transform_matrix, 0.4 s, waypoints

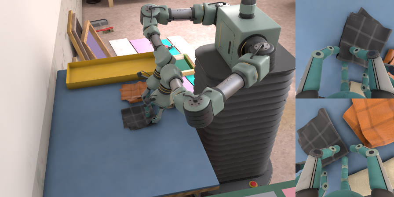R 476 12 33, 37 0 -93, -79 -52 -32, 30, tips 0 -23 146, 20 12 146, -20 12 147. L 475 128 32, 37 0 -93, 81 -49 33, 31, tips 0 23 147, 20 -12 146, -21 -12 146. Base. Camera 619 1151 961, -10 -78 -62, -98 16 -5
right matrix: 0.480 -0.793 0.375 0.476 -0.856 -0.517 0.002 0.012 0.192 -0.322 -0.927 0.033; gripper: 0.030; thumb: 0.000 -0.023 0.146; index: 0.020 0.012 0.146; middle: -0.020 0.012 0.147
left matrix: 0.450 0.811 0.374 0.475 0.874 -0.487 0.004 0.128 0.186 0.325 -0.927 0.032; gripper: 0.031; thumb: 0.000 0.023 0.147; index: 0.020 -0.012 0.146; middle: -0.021 -0.012 0.146
base: 0.000 0.000 0.000

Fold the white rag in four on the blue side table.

right matrix: 0.480 -0.794 0.374 0.469 -0.856 -0.517 0.001 0.006 0.192 -0.321 -0.927 0.053; gripper: 0.031; index: 0.021 0.012 0.146; middle: -0.021 0.012 0.147
left matrix: 0.450 0.811 0.374 0.465 0.874 -0.487 0.005 0.136 0.186 0.325 -0.927 0.053; thumb: 0.000 0.024 0.147; middle: -0.021 -0.012 0.147
